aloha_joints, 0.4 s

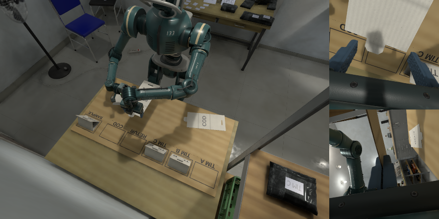R joints 15 32 -31 97 123 -59 4, 405 -36 179, 1 100 1, 1 1 -100, 1. L joints 76 10 -68 67 77 -99 -120, 531 20 209, -8 -11 -99, -11 99 -10, 88. Torso joints 453. Base. Camera 896 394 1050, -47 -23 -85, -43 90 0
[1.329, 0.178, -1.193, 1.171, 1.345, -1.731, -2.096, 0.80, 0.265, 0.554, -0.536, 1.699, 2.144, -1.038, 0.070, 0.01, 0.453, 0.000, 0.000, 0.000]

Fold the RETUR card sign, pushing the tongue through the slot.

[1.054, 0.493, -0.857, 1.281, 1.753, -1.714, -1.858, 1.00, 0.320, 0.543, -0.537, 1.675, 2.144, -1.047, 0.107, 0.00, 0.453, 0.000, 0.000, 0.000]
